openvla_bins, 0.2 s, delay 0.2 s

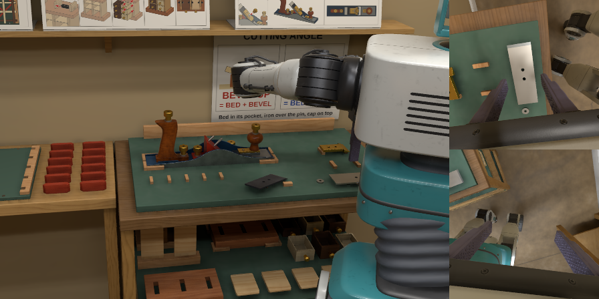R 667 -97 1173, -4 91 42, 96 15 -23, 128. L 349 35 1403, -4 91 42, 20 42 -89, 68. Base. Camera 682, 4 -91 -42

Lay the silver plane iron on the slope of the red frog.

128 128 128 128 128 128 255 128 136 132 128 128 128 119 128 128 128
